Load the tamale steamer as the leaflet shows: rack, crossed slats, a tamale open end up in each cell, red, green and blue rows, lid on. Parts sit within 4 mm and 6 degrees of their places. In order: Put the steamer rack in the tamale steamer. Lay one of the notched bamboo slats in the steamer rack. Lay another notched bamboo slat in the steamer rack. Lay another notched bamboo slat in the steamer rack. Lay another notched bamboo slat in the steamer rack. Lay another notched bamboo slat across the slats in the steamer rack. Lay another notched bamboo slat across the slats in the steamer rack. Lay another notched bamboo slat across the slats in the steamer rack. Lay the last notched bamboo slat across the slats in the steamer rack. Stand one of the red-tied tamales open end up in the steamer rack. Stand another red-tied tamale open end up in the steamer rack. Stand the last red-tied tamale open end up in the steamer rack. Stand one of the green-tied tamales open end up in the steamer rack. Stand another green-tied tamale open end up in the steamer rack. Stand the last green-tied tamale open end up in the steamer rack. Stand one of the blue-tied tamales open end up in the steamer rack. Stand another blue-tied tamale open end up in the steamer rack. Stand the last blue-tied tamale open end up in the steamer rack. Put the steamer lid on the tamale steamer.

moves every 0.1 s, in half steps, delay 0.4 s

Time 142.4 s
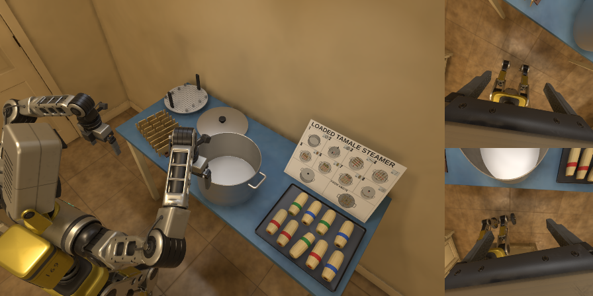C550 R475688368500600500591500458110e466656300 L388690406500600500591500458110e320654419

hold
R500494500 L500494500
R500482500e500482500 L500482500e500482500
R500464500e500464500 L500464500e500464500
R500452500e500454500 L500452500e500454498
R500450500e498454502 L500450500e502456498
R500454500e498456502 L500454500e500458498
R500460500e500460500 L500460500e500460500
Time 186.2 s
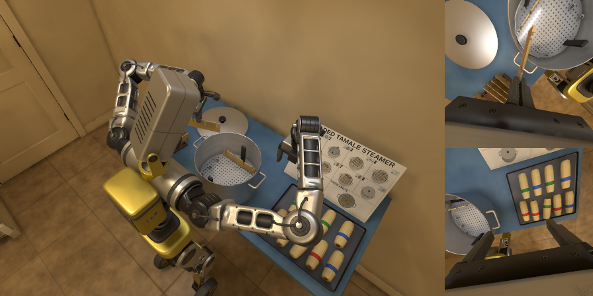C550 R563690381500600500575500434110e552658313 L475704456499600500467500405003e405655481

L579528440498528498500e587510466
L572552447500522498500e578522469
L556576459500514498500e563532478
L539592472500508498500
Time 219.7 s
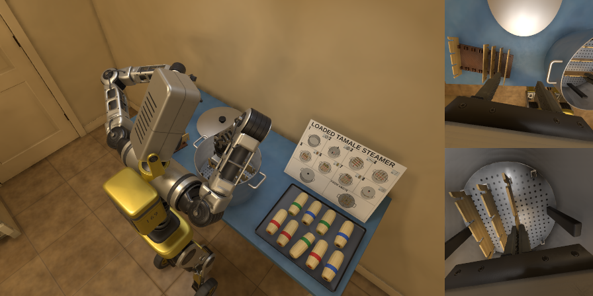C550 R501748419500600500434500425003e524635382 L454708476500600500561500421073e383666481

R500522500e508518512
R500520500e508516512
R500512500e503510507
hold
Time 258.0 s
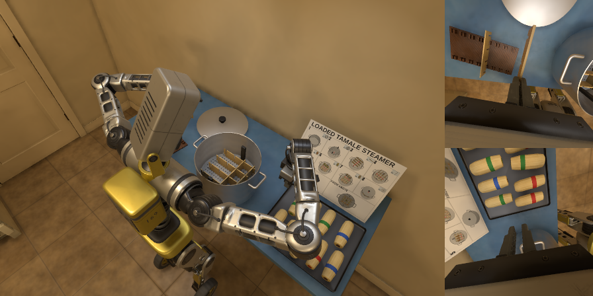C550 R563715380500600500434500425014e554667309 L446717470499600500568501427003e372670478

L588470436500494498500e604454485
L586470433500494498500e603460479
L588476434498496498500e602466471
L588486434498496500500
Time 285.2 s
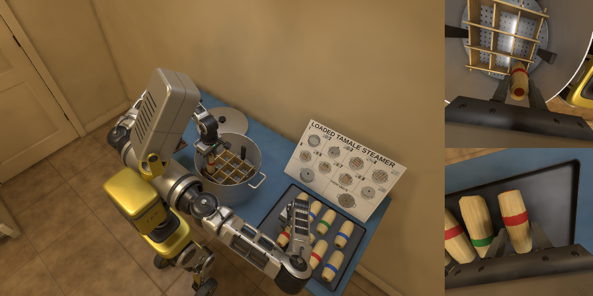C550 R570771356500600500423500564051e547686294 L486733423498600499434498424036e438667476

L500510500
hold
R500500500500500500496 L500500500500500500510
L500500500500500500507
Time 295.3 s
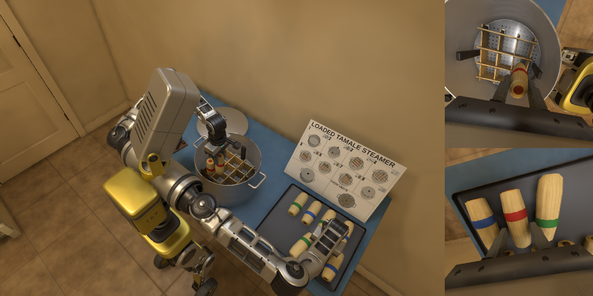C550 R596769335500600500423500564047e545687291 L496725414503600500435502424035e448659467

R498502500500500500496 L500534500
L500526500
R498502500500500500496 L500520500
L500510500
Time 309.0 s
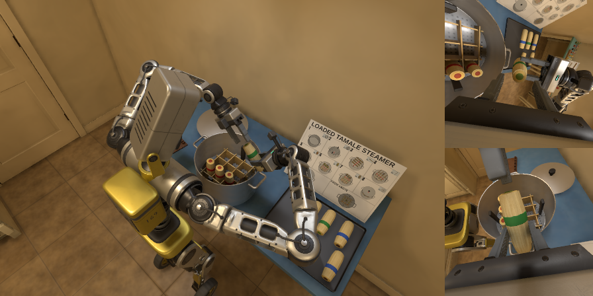C550 R532706404447571547566499575041e555676307 L521690414553571454554429454060e429653475

L526538476
L524532480
L517522485
L510516490
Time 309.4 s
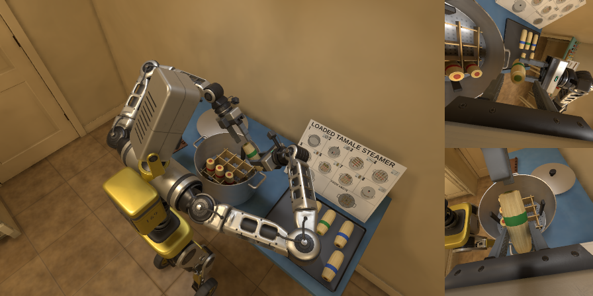C550 R532706405447571546566500576041e555676308 L523692413553571454553430453060e432654474

L505508495
hold
hold
L500500500500500500496
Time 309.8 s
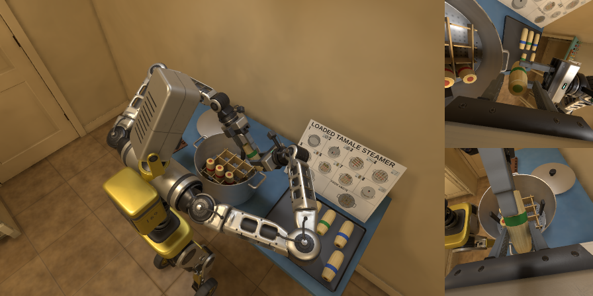C550 R532706405447571546565500576041e555676308 L527698408553571454553430453060e437655472

hold
hold
L500500500500500500496
hold
L500500500500500500496
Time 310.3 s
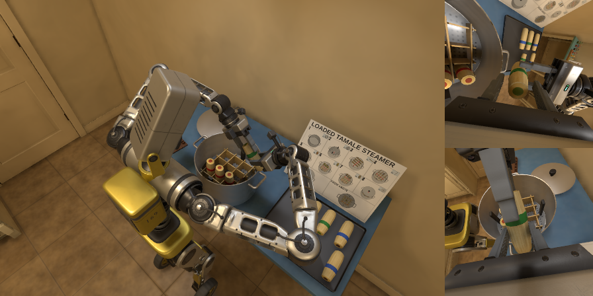C550 R532706405447571546565500576041e555676308 L528699408553571454553430453056e438656472

hold
L500500500500500500496
hold
L500500500500500500496
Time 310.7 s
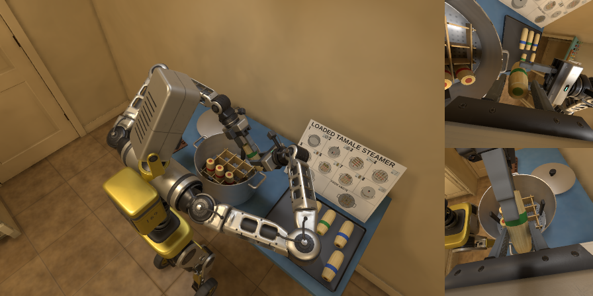C550 R532706405447571546565500576041e555676308 L528699408553571454553430453048e438656472

hold
L500498500498500498496
hold
L500498500500500500496
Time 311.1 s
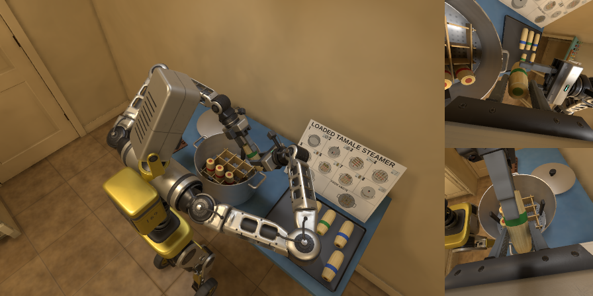C550 R532706405447571546565500576041e555676308 L528699408553571454553430453044e438656472

hold
L500500500500500500496
R500500500500500500517 L500500500
hold
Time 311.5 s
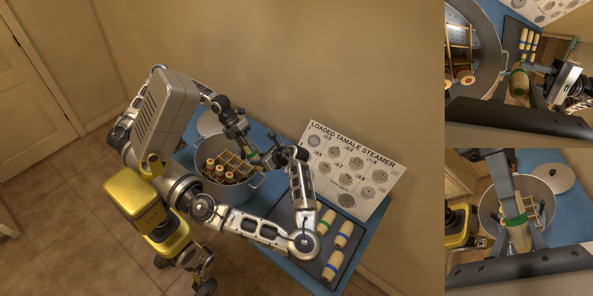C550 R532706404447571546566500576041e555676308 L528699408554571454553429454038e437656472

L500500500500500500496
hold
L500498500
hold
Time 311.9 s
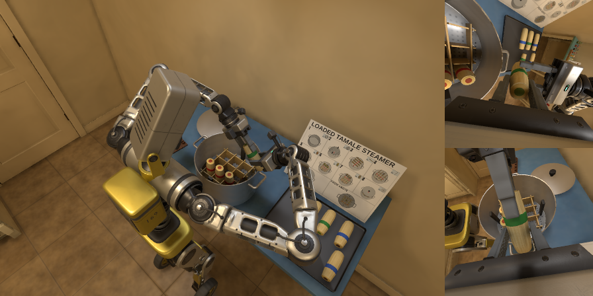C550 R532706404447571547566500576057e555676308 L528699408553571454553429453037e437656472

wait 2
R522486477
R545476453500498498500 L496500501502502498500
R556498434502490488500 L482504513514512498500
R557530426504478474500 L465508525529526497500
R555554424504468464500 L460510530539538498500e485490504
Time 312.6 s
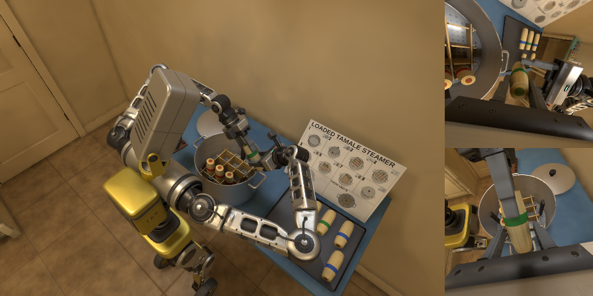C550 R532706405447570547566500576058e555676308 L528699408553571454553430453036e438656472

R553562424503460456497 L463510528543544499500
R554566422503454456500 L465510529542546501500
R554566422501452458500 L465510529542548501500
R553564424499450457500 L465508529540550503500
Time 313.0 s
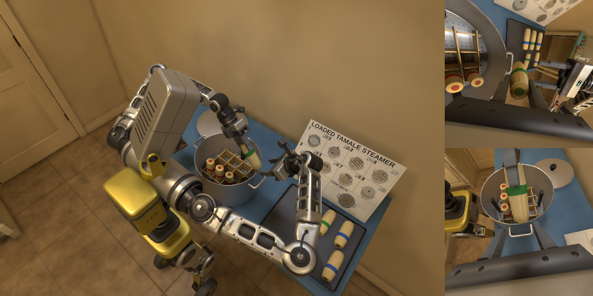C550 R543706392450574544559492580058e551680300 L524700411550575457547435441036e435656473

R553562424497448459500 L463508526537550506500
R556562422494448463500 L463508526533552508500e501490494
R556562422492448464500 L465508529531552509500
R553562424490446466500e477516480 L465508529531554511500
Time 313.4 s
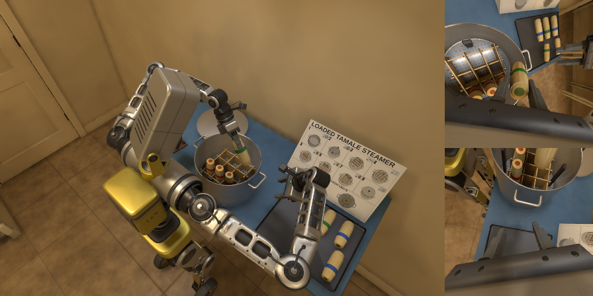C550 R554720375463587532525476594055e546684292 L516702417537587468521458412036e434654473

R553562424489444468500e479520482 L463506528529556511500
R553562426487446471500 L463506528526556515500
R548566431486450475500 L463506528524554516500
R534574453489464484500 L465506527520546516500
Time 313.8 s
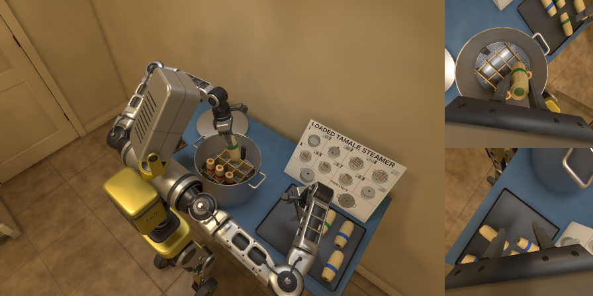C550 R566733358479596518481478596055e541686287 L508704423522596480486483402036e435652472

R518574477493482491500 L467506525514536513500
R505554493497492495500 L477504518507522507500e489496502
R500530498 L486502512502508502496
R500512500 L493500505
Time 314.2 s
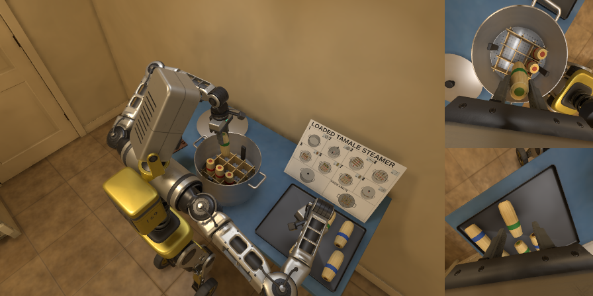C550 R577747342496600503442495582055e537689283 L500705430506600494448498414036e436652472

R500504500
hold
hold
hold
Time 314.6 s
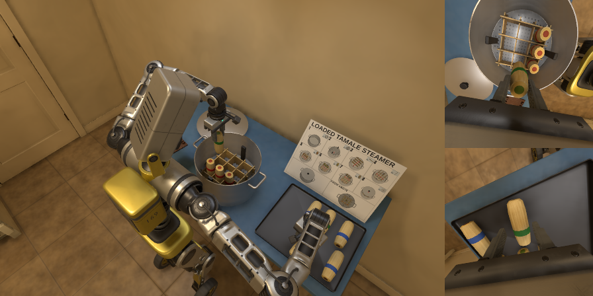C550 R580759339500600500435500576055e537689283 L495706434500600500434500425035e433652472

hold
R498520502 L502532498500498502500
R498540502 L502566498499498504500
R500546502 L502586498
R500538500 L502586500e515534509
R500528500 L498574500
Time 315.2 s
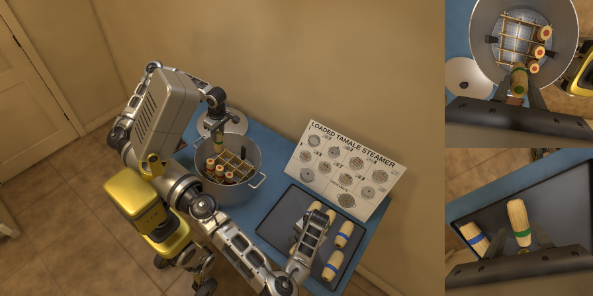C550 R580760339500600500435500576055e537689283 L495707434500600500434500425035e434653473

R500520500500500500496 L498558500
L500554500
R500502500500500500496 L500556500
R500500500500500498496 L500548498
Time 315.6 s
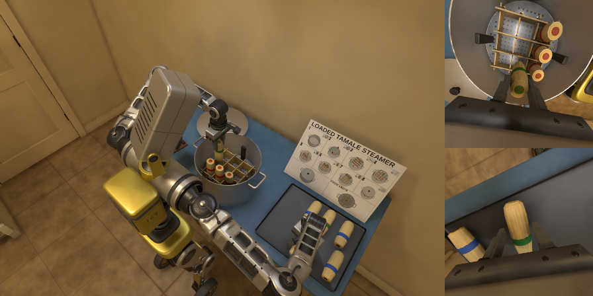C550 R579769339500600500435500576055e540687286 L495725434498600500435499424035e437661475

R500500500500500498496 L500534498
R500500500502500500496 L500524500
R500500500500500500496 L500518502
R500500500500500500496 L500510500
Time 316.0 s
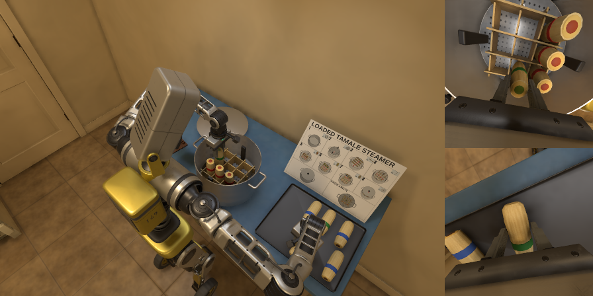C550 R579771339500600500435500576049e540687286 L495736434498600500435499424035e439666475

hold
R500500500500500500496
L500506500500500500510
R500500500500500500506 L500506500500500500508
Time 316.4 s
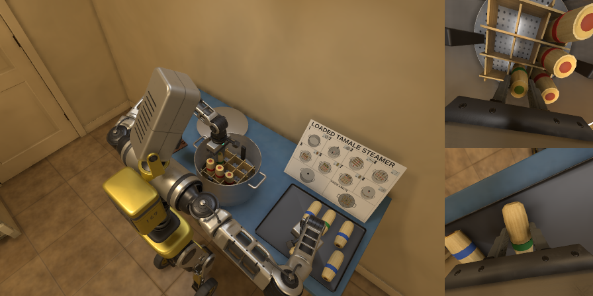C550 R579771339500600500435500576042e540687286 L495742434498600500435499424035e440669476

L500506500
hold
hold
hold
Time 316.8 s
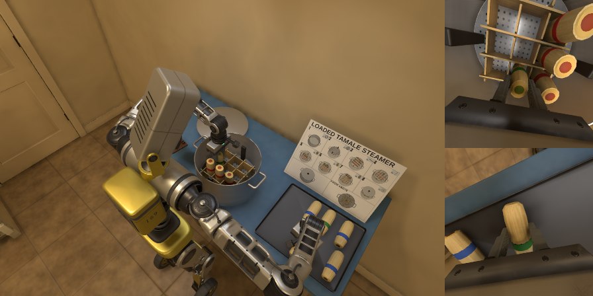C550 R579771339500600500435500576041e540687286 L495742434498600500435499424045e440669476

R500474500e491508492 L500476500e496482497
R500448502e484510485 L500450500500502500500e493468495
R492424511504492503500 L502426498497510495500e482464499
R482412523507482507500 L505416497493522491500
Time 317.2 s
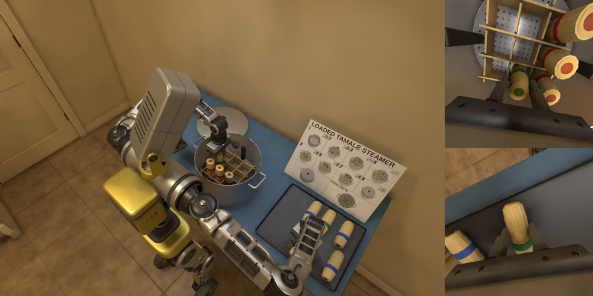C550 R579771339500600500435500576040e540687286 L495743434498600500435499424043e440670476

R468420545512464512500 L509424493489540484500
R455436563516450515500 L514440488486554475517
R447446572522444514500 L521450485487560471500
R447446574524442514500 L525452482489560468500
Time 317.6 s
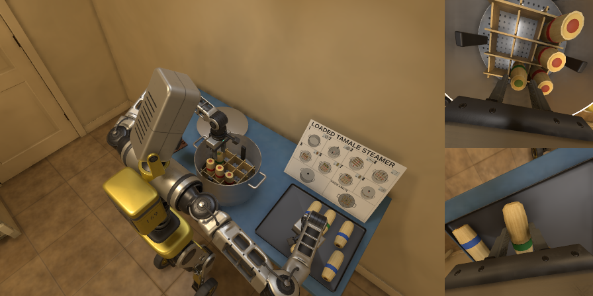C550 R579761340500600501434499575040e537689283 L495733433500600499432499426043e438664475

R447446572526442513500 L528452478492560466500e482510509
R447446572531444511500 L530456477494558464500
R447446572533446508500 L535456475496556461500
R447444572534446506500 L535458475499556459500
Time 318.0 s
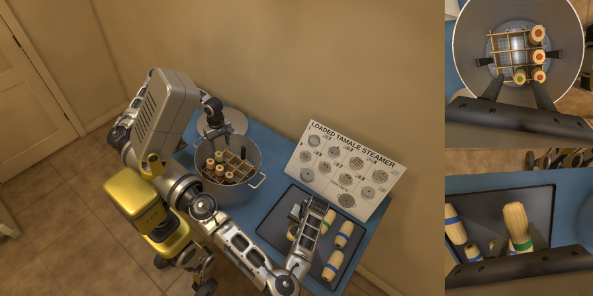C550 R568745354486598513411482543040e540687286 L499718431516598486409509460060e430665479

R447444572535448506500 L535460473503554456500
R447444572538450504500 L537460474504552454500
R450444571540450501500 L535458473506550454500e504520503
R450444571541452499500 L535456473508546455500
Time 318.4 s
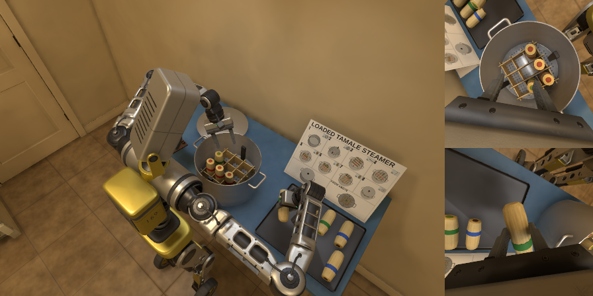C550 R559734368474593524404472503040e544686289 L505709426531591473405531495060e428667481

R450444571543454499500 L540452470508534463500
R450444571543456497500e518478536 L542452471507522473500
R452448565537464496500 L530464477502512486500
R458452558529476497500 L516478489
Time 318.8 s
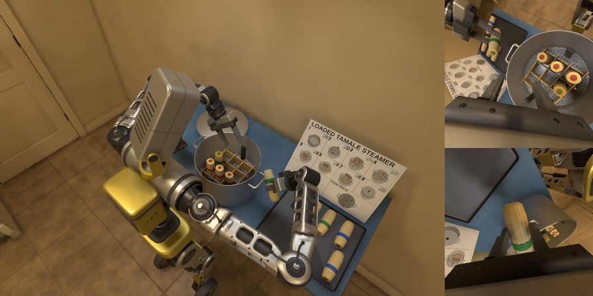C550 R547722384460585535412475459040e548683296 L512700421546579460425559531060e429673481

R471468540516488499500
R484482522506496501500 L500498498
R494492509
hold
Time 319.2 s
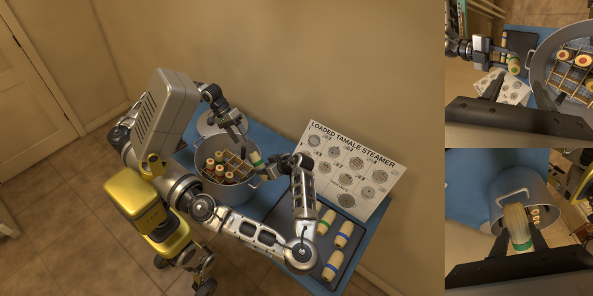C550 R536711399449574544430495429040e553678303 L520691415553571454446570547060e434673479

R500500498500500500500
R500500498
L502502498
L512516490
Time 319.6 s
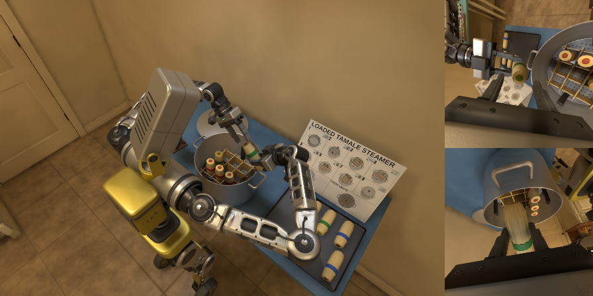C550 R532706405447571547434500425040e555676308 L521690414553571454446571546060e435672479

L523530482
L526534478
L524532480
L517524485e515504492
L512514490e509500495
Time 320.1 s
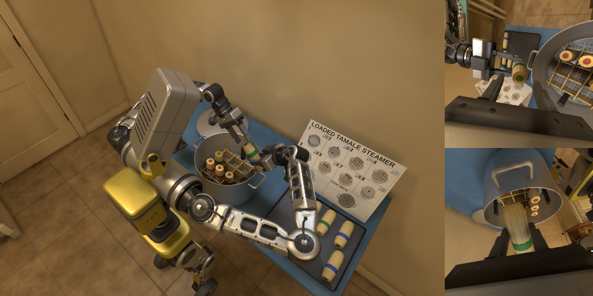C550 R532706405447571546434500425040e555676308 L522691413553571454446571546060e436673478

L507506497e502498498
hold
hold
L500498500500500500496
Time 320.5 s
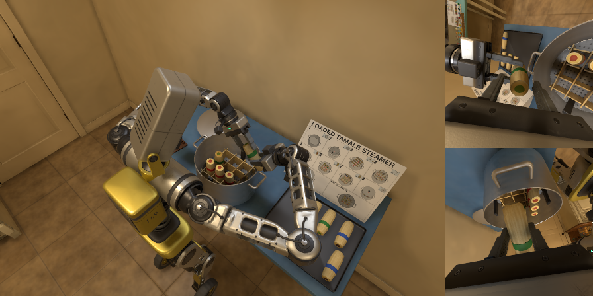C550 R532706405447571546434500425040e555676308 L527698409553571453446570546060e441675476

hold
L500500498500500500496
hold
L498500500500500500496
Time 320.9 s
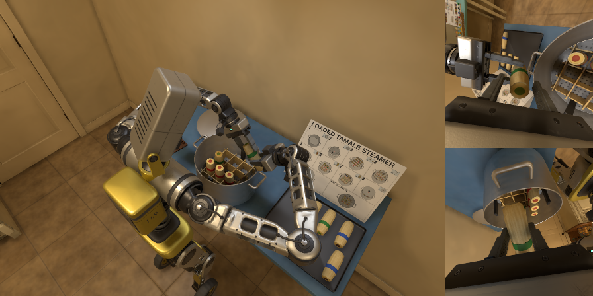C550 R532706405447571546434500425040e555676308 L528699409553571454446571546060e442675476

hold
L500500500500500500496
L500500500
L500500500500500500496
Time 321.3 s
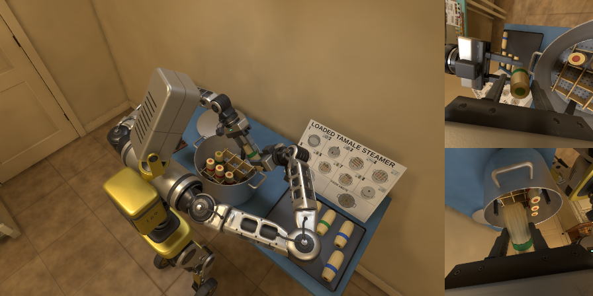C550 R532706405447571546434500425040e555676308 L528698408553571454446571546052e442675476

hold
L500500500500500498496
hold
L500500500500500500496
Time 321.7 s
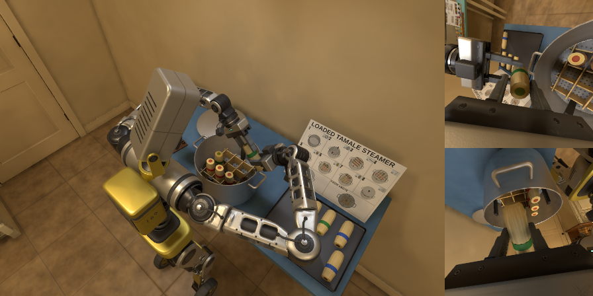C550 R532706405447571546434500425040e555676308 L528698408553571454446571546044e442675476

hold
R500500500500500500517
hold
L500498500500500500506
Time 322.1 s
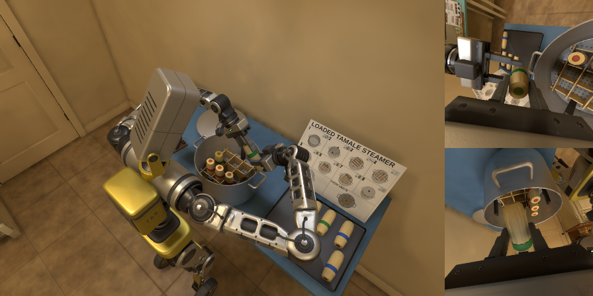C550 R532706404447571547434500425040e555676308 L528698409553571454447571546038e441675476

L500498500500500500506
hold
hold
R530484481 L500498500498500500506
R559474461498502500500 L498500502498498502500
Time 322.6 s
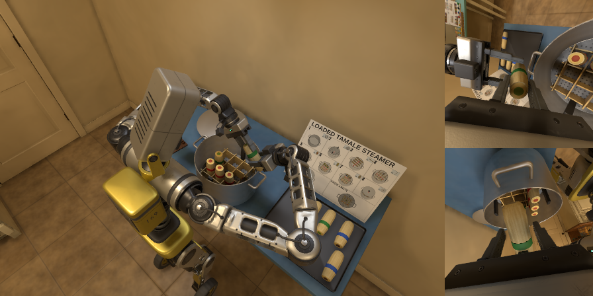C550 R532706405447571547434500425057e555676308 L528699409553571454446570546037e442675476

R581498455486512502500 L488504508498486514500
R591532456471524501500 L477508514495474530500
R594554459459536501500 L475510518491464539500
R596562461455546501500 L477512518491458541500
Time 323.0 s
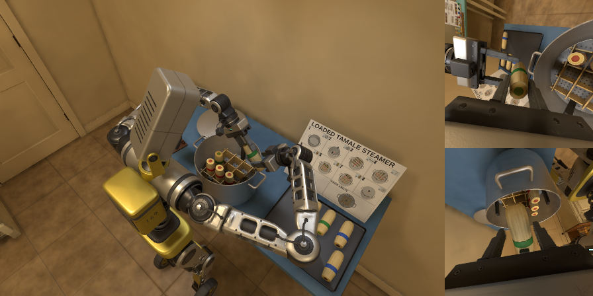C550 R536704402447571547434500425057e555676307 L528698409553571453446571546036e442675476

R596566461453550500500e504492511 L477510516495454542500
R596566461454552498500 L475508516497452540500
R596564459456554495500 L475508518498452538500
R596564459461556491500 L477508518498450536500e505460483
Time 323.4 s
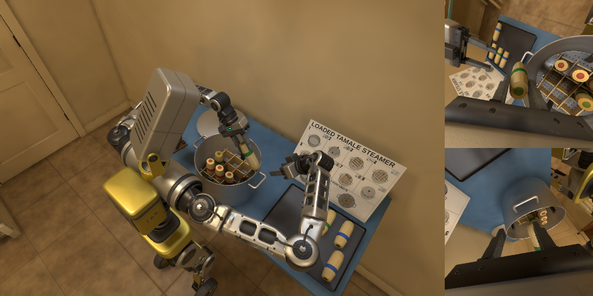C550 R558712392456581539418482446057e554678305 L523701412544581462420555525036e441669475

R596564459463556490500 L477508516502450535500
R596562459464558488500 L475506516505448533500
R598562462466558486500 L475508518505446531500
R598562462470560485500 L474508520507446530500
